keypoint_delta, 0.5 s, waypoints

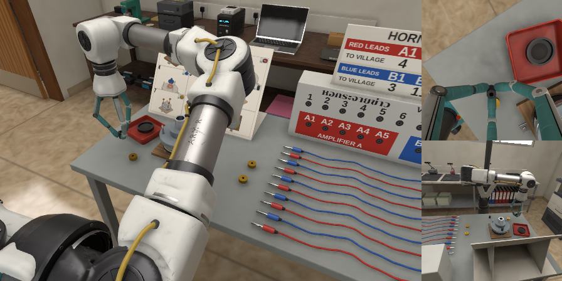R -274 497 674, 0 100 0, 100 0 7, 10, tips 0 -12 199, 10 5 199, -10 6 199. Base. Camera 1385, 0 61 79, 100 0 0

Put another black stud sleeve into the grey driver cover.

R604438508510499501489499499t500509497i488494495m512493495 B500500500
